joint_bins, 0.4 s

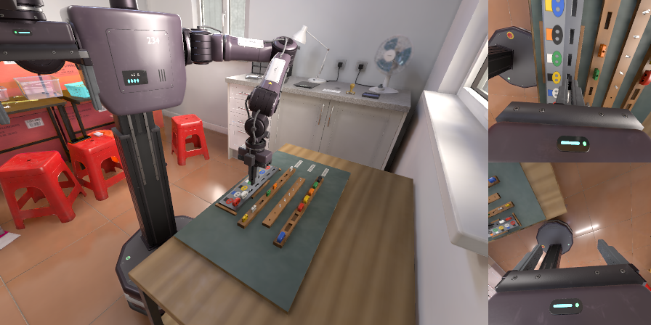R joints -9 138 37 123 -74 49 151, 373 -240 422, 0 0 -100, 0 -100 0, 110. L joints 89 56 -116 117 -66 -12 73, 374 233 80, 0 0 -100, 97 26 0, 6. Torso joints 732. Base. Camera 841 -243 536, -64 58 -50, 66 75 3

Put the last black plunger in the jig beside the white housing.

128 128 128 128 128 128 128 255 116 119 126 119 138 121 127 14 128 128 128 128
